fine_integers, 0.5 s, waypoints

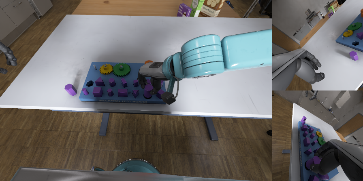R 424 -29 81, 0 -1 -100, 70 71 0, 25, tips 15 26 124, 22 66 125, 4 66 126. L 435 437 159, 0 0 -100, -99 11 0, 20, tips 15 -29 124, 21 -64 125, 4 -65 126. Camera 182 4 427, 55 3 -83, 5 -100 0
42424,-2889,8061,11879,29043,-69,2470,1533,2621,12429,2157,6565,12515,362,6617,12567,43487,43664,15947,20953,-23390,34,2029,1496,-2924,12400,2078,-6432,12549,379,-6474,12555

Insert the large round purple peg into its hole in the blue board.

42450,-2935,6733,11886,29043,-68,965,1536,3823,12131,2106,5867,12320,400,6034,12370,43487,43657,15949,20968,-23377,33,2009,1520,-2987,12404,2073,-6379,12547,381,-6480,12552
